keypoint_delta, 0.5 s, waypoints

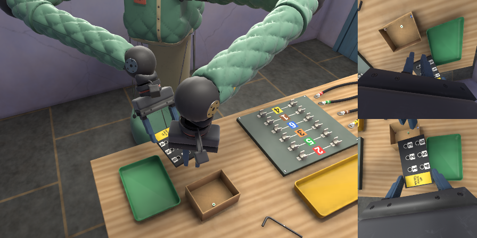R -36 555 495, 33 82 -47, -83 0 -56, 72. L 35 537 381, -1 100 1, -99 -1 12, 18. Camera 671, 0 71 70, 100 0 0

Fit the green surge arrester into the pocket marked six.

R500500500492499495508499506 L557534450503500479497500519
